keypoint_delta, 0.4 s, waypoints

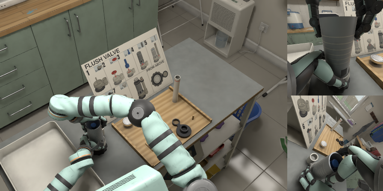R -197 974 695, 0 100 1, 95 0 32, 54, tips 7 6 104, 21 73 105, 6 73 105. L -197 1081 694, 49 73 48, 70 0 -72, 63, tips 13 -2 105, 18 -77 106, 3 -77 105. Base. Camera 1129, 0 75 66, 100 0 0

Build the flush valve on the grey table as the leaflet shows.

R500501500489500498511500503t501493500i500507500m500507500 L501500499487500514508499491t505478499i499514500m501507499 B500500500
